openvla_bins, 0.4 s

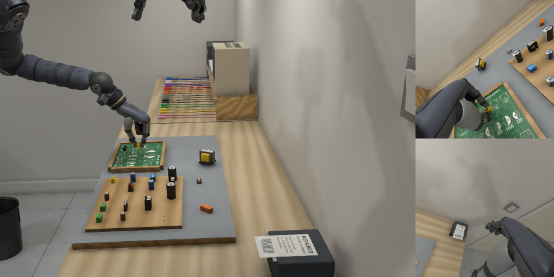R -71 -220 786, 2 94 34, 96 8 -26, 96, tips 15 -12 123, 21 106 124, 4 106 125, -13 107 122, -28 104 102. L -222 15 1433, 2 94 34, -100 3 -4, 0, tips 15 -36 125, 16 -56 126, 7 -44 67, -10 -41 59, -21 -41 53. Camera 585, -2 -94 -34

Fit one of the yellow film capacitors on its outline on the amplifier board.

128 128 128 128 128 128 255 128 128 128 128 128 128 128 128 128 128 128 128 128 128 128 112 123 197 128 128 128 1 128 128 128 128 128 128 128 128 128 128 128 128 128 128 128
